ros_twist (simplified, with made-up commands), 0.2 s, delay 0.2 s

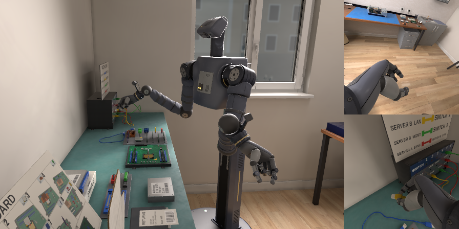R 440 -520 168, 71 20 -68, 27 -96 0, 0, tips 13 36 124, 16 58 125, 7 45 63, -10 43 56, -22 42 50. L 339 647 170, 37 62 -70, 92 -34 19, 17, tips 15 -24 124, 15 -69 125, 6 -43 74, -9 -40 65, -22 -39 59. Base. Camera 980 1168 577, -48 -84 -25, -87 49 1

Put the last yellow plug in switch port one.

right_twist: {linear: {x: -0.159, y: -0.112, z: 0.083}, angular: {x: 0.00, y: 0.00, z: -0.65}}
right_gripper: {position: 0.000}
right_thumb: {thumb_x: 0.000, thumb_y: 0.000, thumb_z: 0.000}
right_index: {index_x: 0.000, index_y: 0.000, index_z: 0.000}
right_middle: {middle_x: 0.000, middle_y: 0.000, middle_z: 0.000}
right_ring: {ring_x: 0.000, ring_y: 0.000, ring_z: 0.000}
right_little: {little_x: 0.000, little_y: 0.000, little_z: 0.000}
left_twist: {linear: {x: 0.000, y: 0.000, z: 0.000}, angular: {x: 0.00, y: 0.00, z: 0.00}}
left_gripper: {position: 0.017}
left_thumb: {thumb_x: 0.000, thumb_y: 0.000, thumb_z: 0.000}
left_index: {index_x: 0.000, index_y: 0.000, index_z: 0.000}
left_middle: {middle_x: 0.000, middle_y: 0.000, middle_z: 0.000}
left_ring: {ring_x: 0.000, ring_y: 0.000, ring_z: 0.000}
left_little: {little_x: 0.000, little_y: 0.000, little_z: 0.000}
cmd_vel: {linear: {x: 0.000, y: 0.000}, angular: {z: 0.00}}
